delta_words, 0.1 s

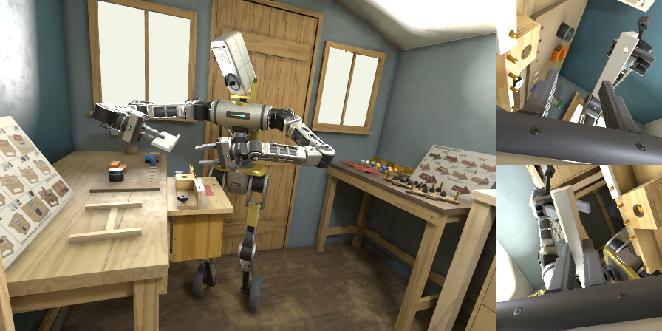R -312 157 892, 93 36 11, -37 92 13, 11. L -162 208 897, -97 22 9, -24 -94 -25, 52. Base. Camera 1251, 2 25 97, 100 -10 0

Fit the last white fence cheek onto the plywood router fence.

R right 5 up 1 tipright 1 close 11 L left 16 up 10 away 7 tipnear 2 ccw 4 tipleft 15
